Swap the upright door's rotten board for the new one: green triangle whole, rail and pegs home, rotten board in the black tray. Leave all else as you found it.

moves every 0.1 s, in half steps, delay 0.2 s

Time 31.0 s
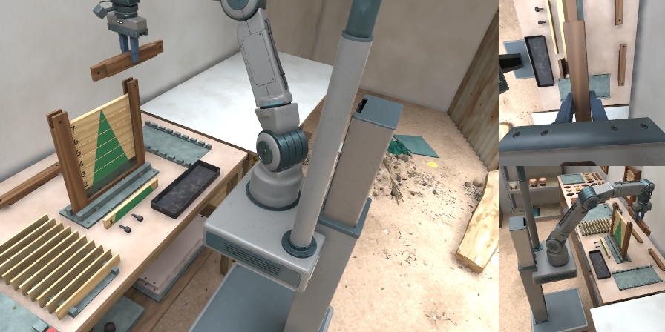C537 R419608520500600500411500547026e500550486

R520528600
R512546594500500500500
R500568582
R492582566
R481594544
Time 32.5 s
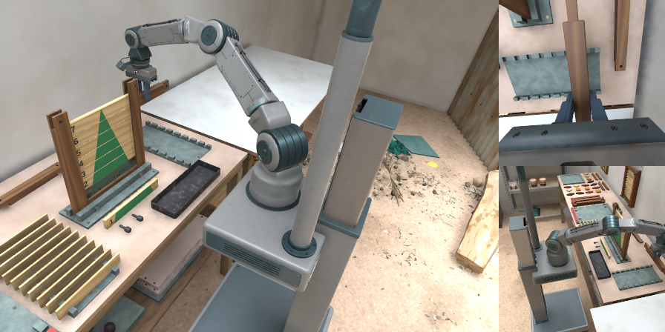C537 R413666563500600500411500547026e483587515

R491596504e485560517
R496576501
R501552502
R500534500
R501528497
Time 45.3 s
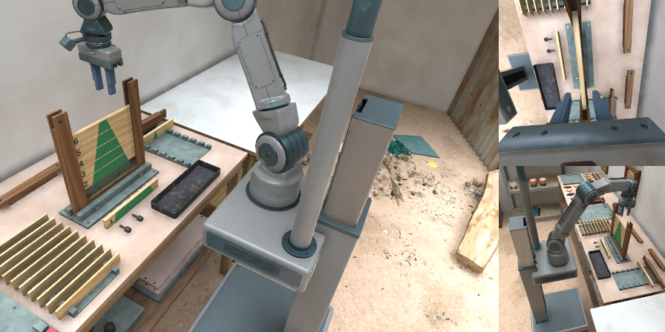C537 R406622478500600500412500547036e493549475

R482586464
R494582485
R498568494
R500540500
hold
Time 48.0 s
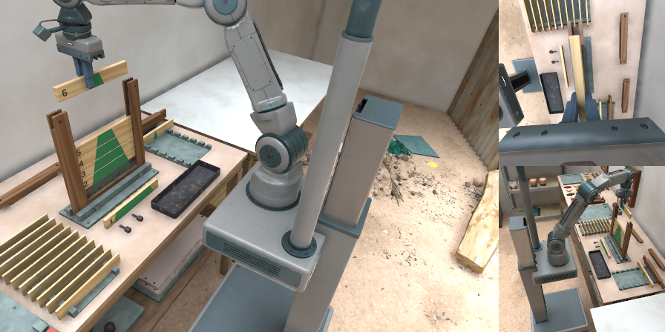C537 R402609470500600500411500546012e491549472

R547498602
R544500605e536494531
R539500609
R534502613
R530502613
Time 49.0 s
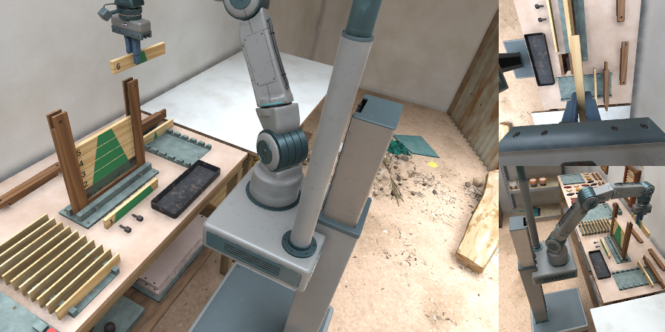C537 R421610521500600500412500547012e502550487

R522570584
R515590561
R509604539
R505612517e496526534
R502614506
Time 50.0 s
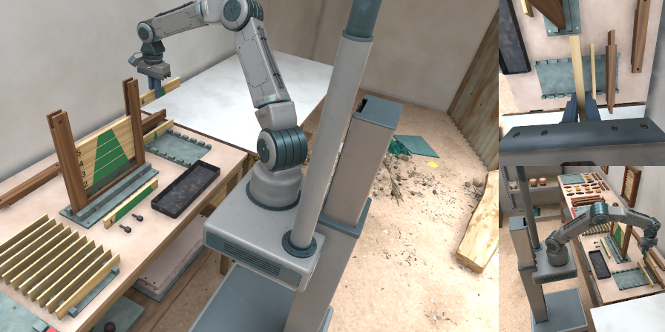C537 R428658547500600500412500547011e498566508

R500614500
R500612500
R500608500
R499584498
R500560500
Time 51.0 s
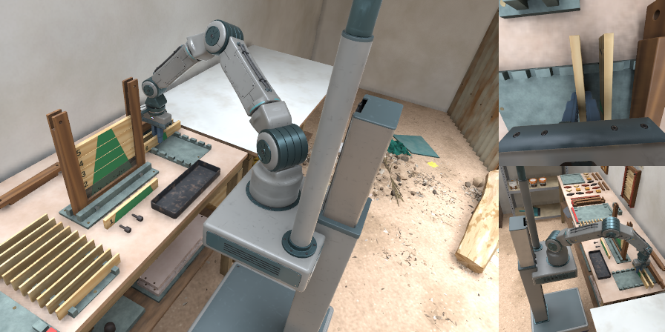C537 R428702547500600500411500546011e488586518

R500500500500500500515
hold
hold
hold
R500482500
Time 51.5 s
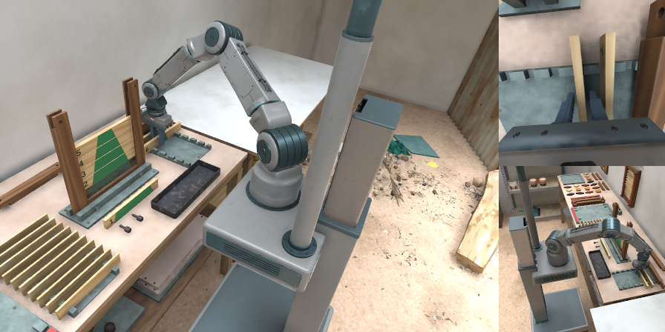C537 R428702547500600500411500546027e487586518

R500448500
R506418493
R515406479
R529414458
R543430435
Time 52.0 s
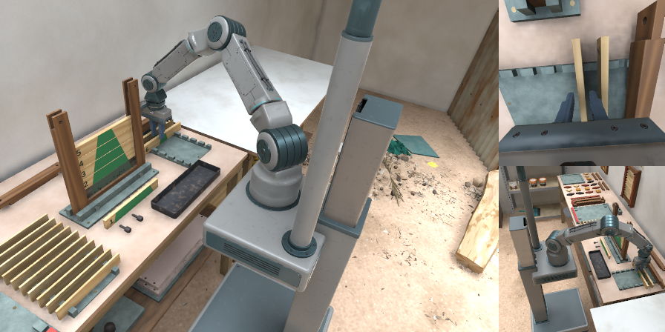C537 R429691546500600500411500546027e492576514

R554442420
R559446414
R556448413e550432441
R554448414
R543446414499500498510
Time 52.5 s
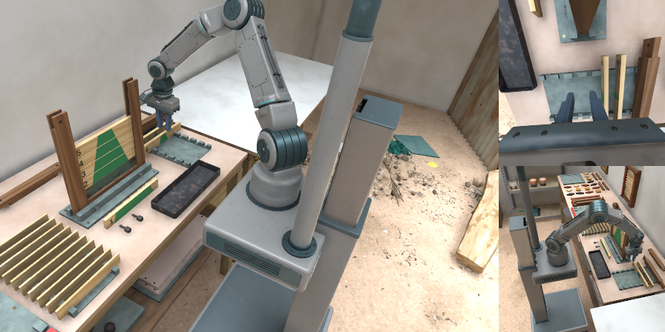C537 R440675530500600500411500546027e501560502

R527442410
R504440406
R482440406498500501500
R468442407
R460442410
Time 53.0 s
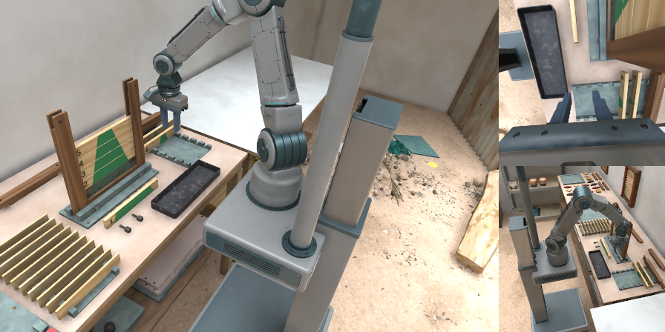C537 R448658504500600501411500546037e512543480

R455444413
R449446415
R440454419
R428464421
R416476430
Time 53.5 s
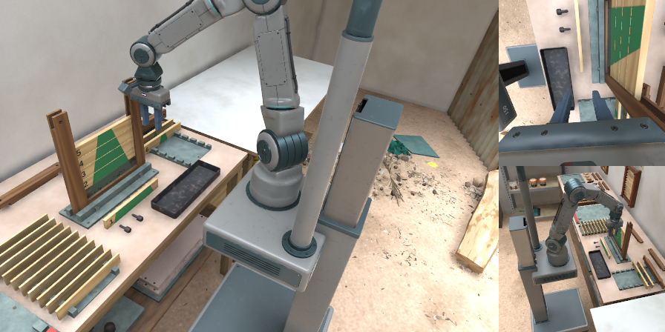C537 R436643481500600500411500546037e510541470

R406488443
R398498465
R395504495
R415520512
R448548516e446542526
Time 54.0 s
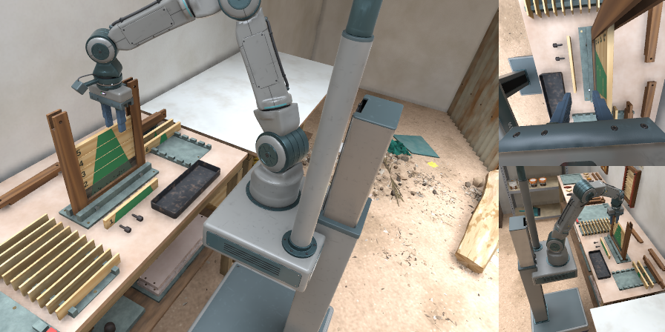C537 R415639467500600500411500546037e495547473

R478566509e464534523
R493570505
R498552501
R502524499
hold
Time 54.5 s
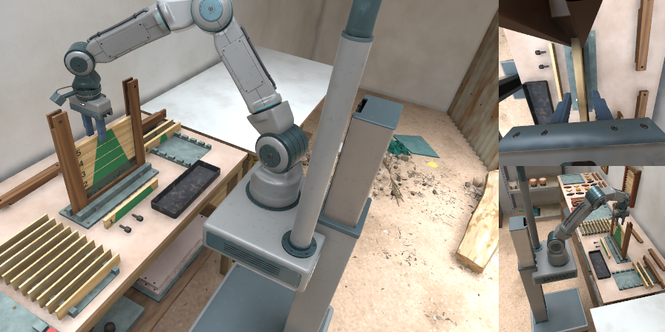C537 R402651470501600500411501546037e481558479

hold
R500500500500500500464
hold
hold
hold
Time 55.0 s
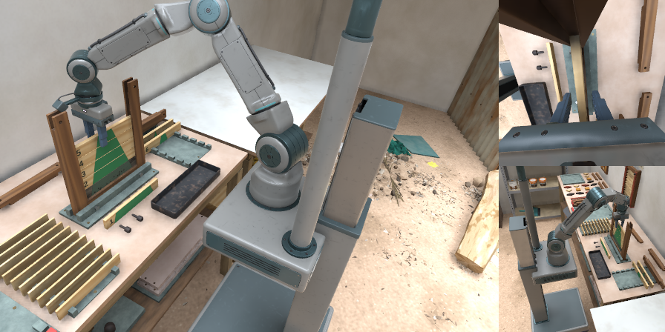C537 R402655469500600500411500546022e480558480

hold
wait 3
R500468500
R500436500
R500414500
R501412502
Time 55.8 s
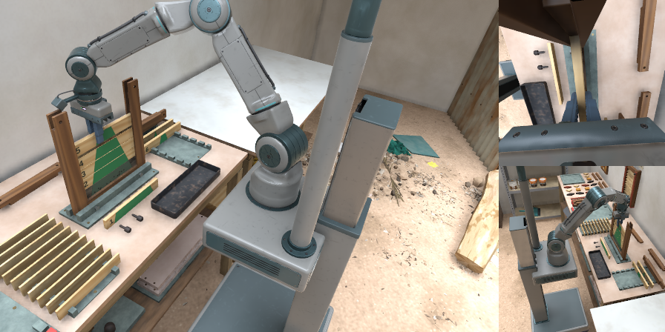C537 R402648469500600500411500546012e483556479

R500412500
R500410500
R500406500
R500402500
R500410500
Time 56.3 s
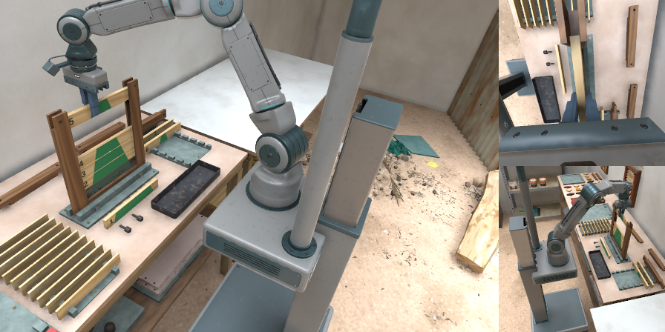C537 R402625469500600500411500546012e488551475

R500426500
R500458500
R500486500
hold
hold
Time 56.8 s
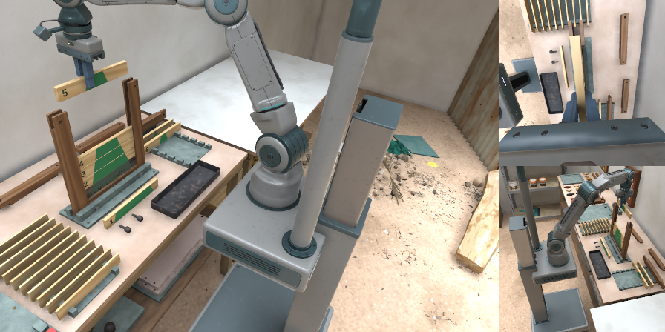C537 R402609469500600500411500546011e490550473

R517500532
R533498567
R548498593
R551498602
R550500605e542490529
R551500607
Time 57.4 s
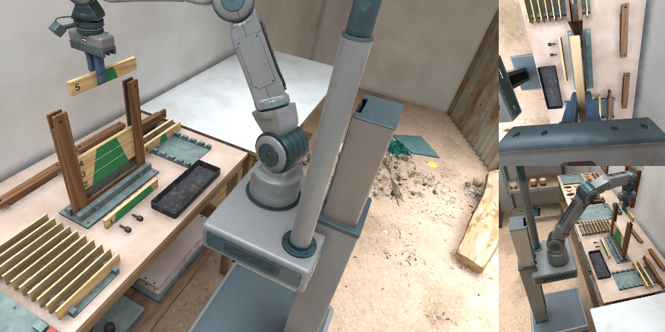C537 R408609481500600500411500546011e495548475

R550502609
R549502607
R547502606
R547502606
R548508606
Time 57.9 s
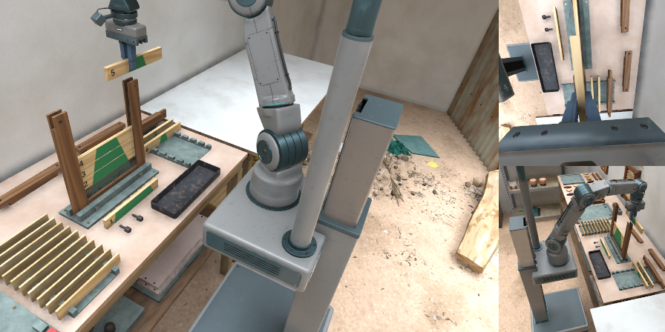C537 R421609509500600499411500546011e505546482

R547518602
R541544593
R533570577
R522594549
R511608523e501522534
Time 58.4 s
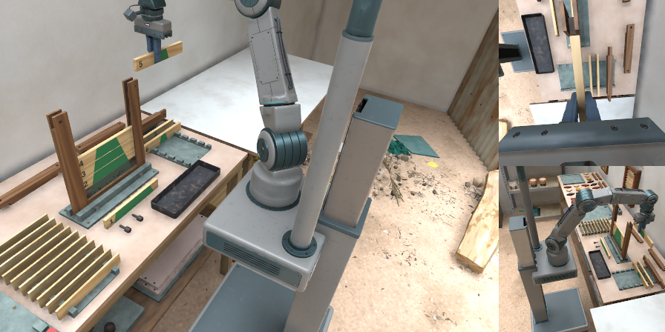C537 R435616537500600499411500546011e509550493

R503614507
R501616504
R500616500
R499616498
R499616498
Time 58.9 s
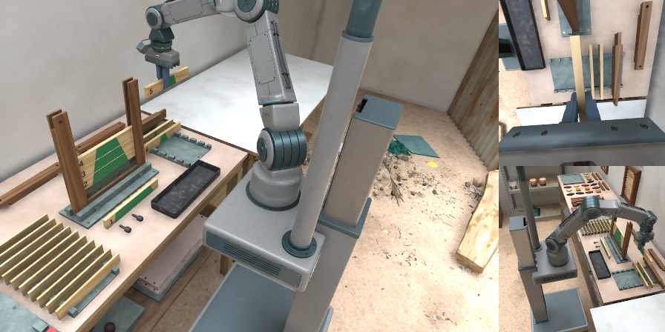C537 R437645543500600500411500546011e507557502

R500616500
R500614500
R500614500
R500614500
R500608500
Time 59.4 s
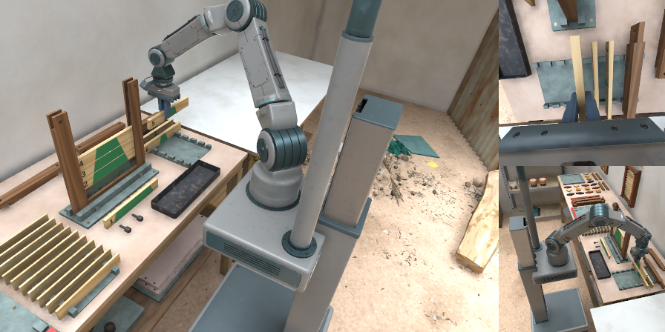C537 R437673543500600500411500546011e501565509

R502586499
R500560500
R500542500
R500532500
R500518500
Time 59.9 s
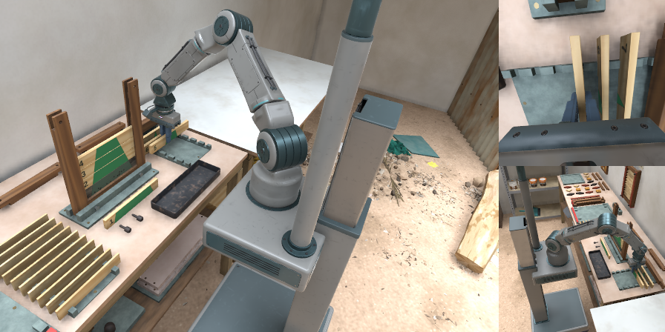C537 R437699543500600500411500546011e493579516

hold
hold
R500500500500500500515
hold
hold
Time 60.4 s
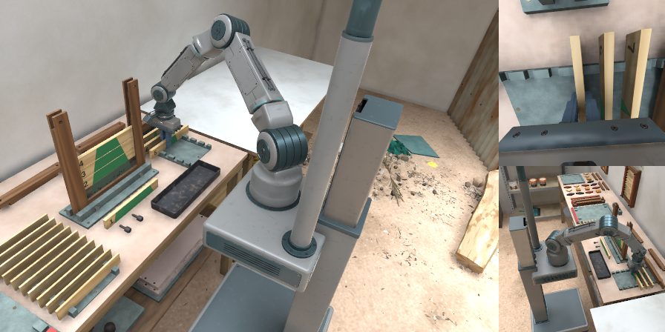C537 R437702543500600500411500546011e492580517

hold
R500494500
R500464500
R503432497
R509410484
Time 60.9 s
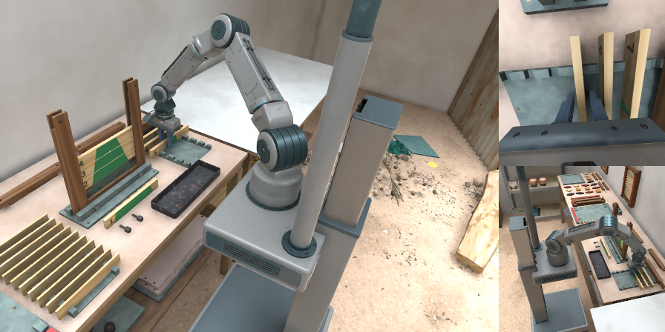C537 R437700543500600500411500546026e493579516

R516408466e540434465
R528422441
R541438419
R544446409
R540448407500500500510
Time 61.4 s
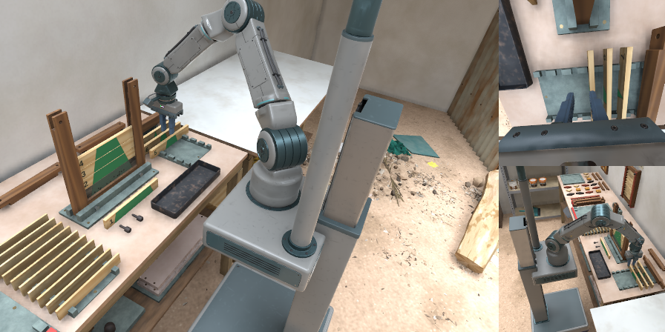C537 R443679531500600500411500546026e503561505

R531448404
R517448401
R495448401
R476448402
R462450405
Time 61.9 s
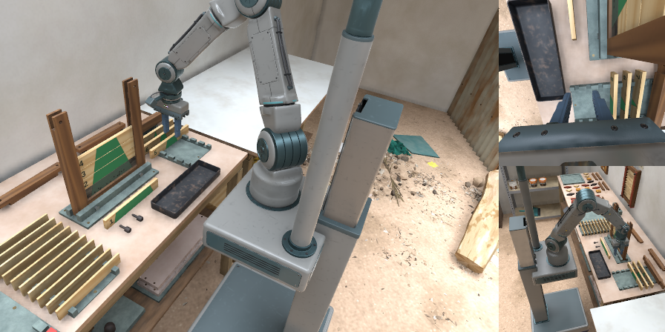C537 R449666508500600501411499546036e509548490

R454452406
R449454409
R445456410
R434464416
R422474423
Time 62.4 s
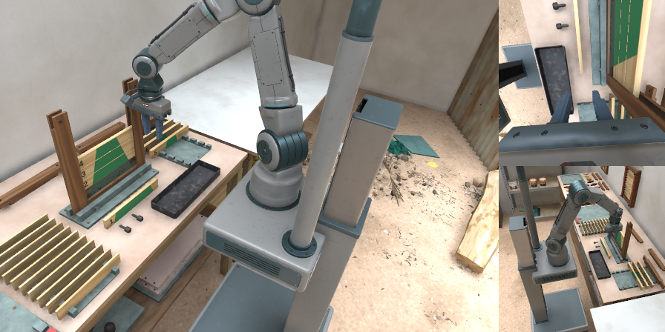C537 R436652481500600501411500546036e507543474

R408486437
R400494449
R397500479
R403508504e422556527
R431534517
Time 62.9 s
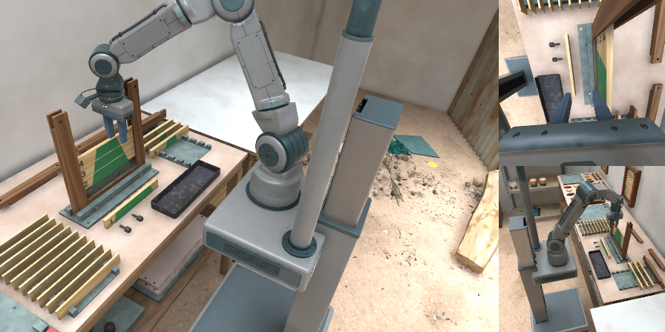C537 R415648467500600500411500546036e494548475

R462560513
R485570506
R497564503
R501540502
hold
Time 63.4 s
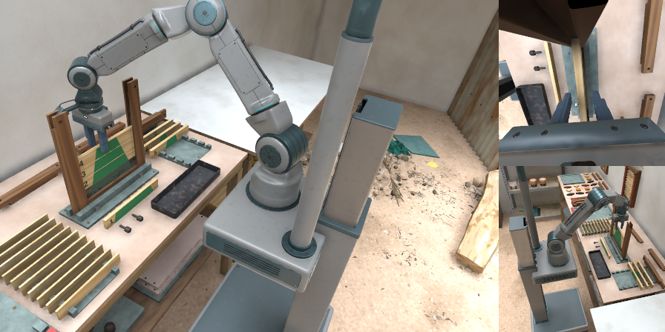C537 R402662470500600500411500546036e478561480

R502500499
R502498499500500500464
hold
R500500500
hold
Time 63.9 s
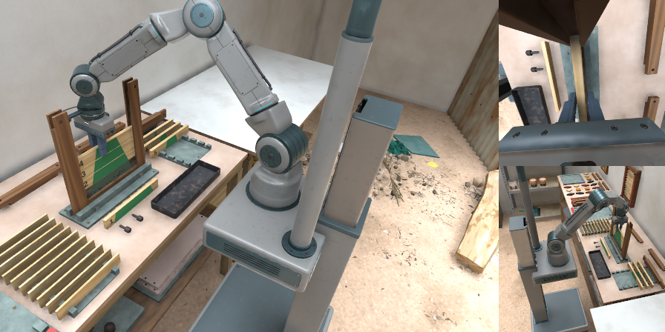C537 R402664469500600500411500546011e477562480

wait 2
R500468500
R500436500
R500414500
R500412500
R501410502
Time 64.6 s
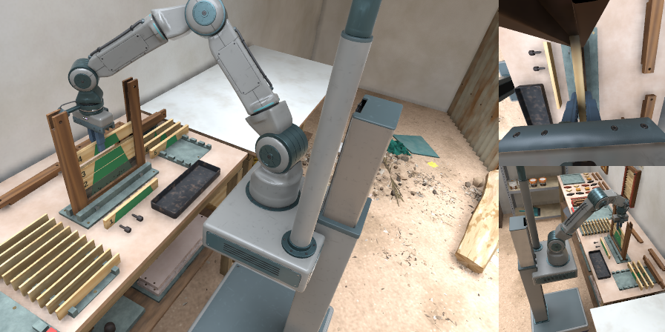C537 R402658469500600500411500546012e479559480

R500410500
R500410500
R500412500
R500406500
R500402500
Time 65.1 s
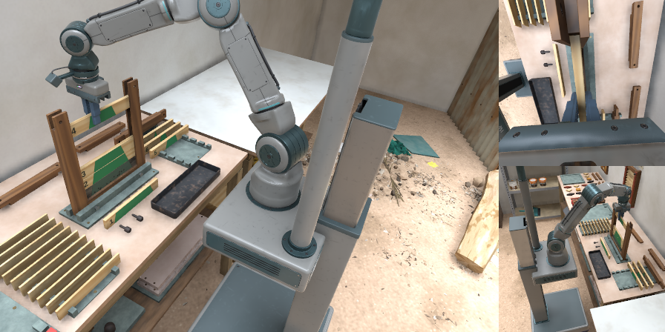C537 R402632470500600500411500546012e487552475

R500410500
R500426500
R500458500
R500486500
hold
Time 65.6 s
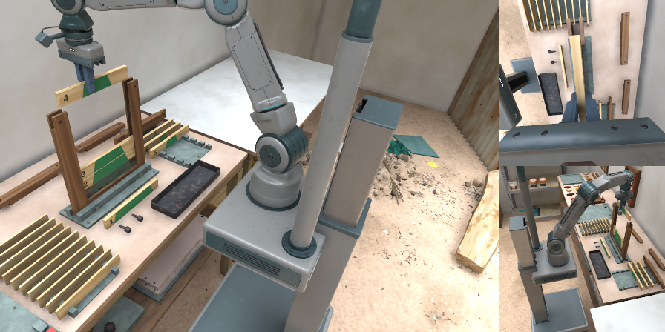C537 R402610469500600500411500546011e490550472

hold
hold
R515500533
R533498567e533488523
R548498593
R552498600
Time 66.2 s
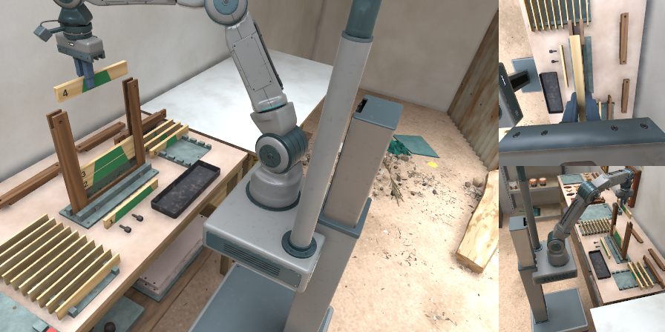C537 R403609471500600500411500546011e491549473

R556500598
R561500599
R564500597
R564500597
R564502595
